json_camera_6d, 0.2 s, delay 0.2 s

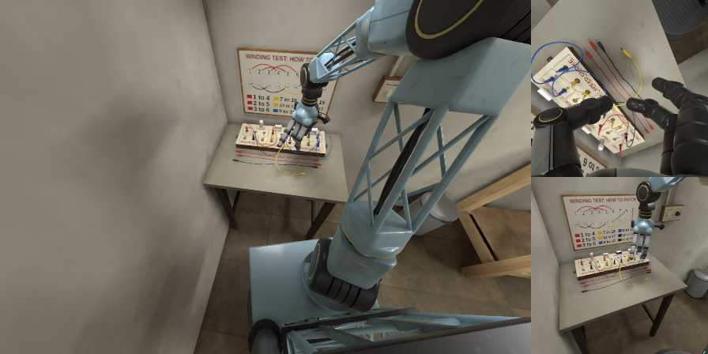R 173 -190 839, 1 58 81, -71 57 -40, 20, tips 0 -22 158, 30 62 178, 0 21 160, -30 125 157. Base. Camera 786, 0 -59 -81
{"arm": {"position": [0.173, -0.190, 0.839], "rotation": [0.700, 0.577, -0.421, -0.715, 0.573, -0.401], "gripper": 0.020, "thumb": [0.000, -0.022, 0.158], "index": [0.030, 0.062, 0.178], "middle": [0.000, 0.021, 0.160], "ring": [-0.030, 0.125, 0.157]}, "base": [0.000, 0.000, 0.000]}

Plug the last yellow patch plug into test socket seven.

{"arm": {"position": [0.175, -0.184, 0.841], "rotation": [0.635, 0.627, -0.452, -0.773, 0.516, -0.370], "gripper": 0.033, "thumb": [0.000, -0.043, 0.167], "index": [0.030, 0.124, 0.156], "middle": [0.000, 0.020, 0.160], "ring": [-0.030, 0.124, 0.157]}, "base": [0.000, 0.000, 0.000]}
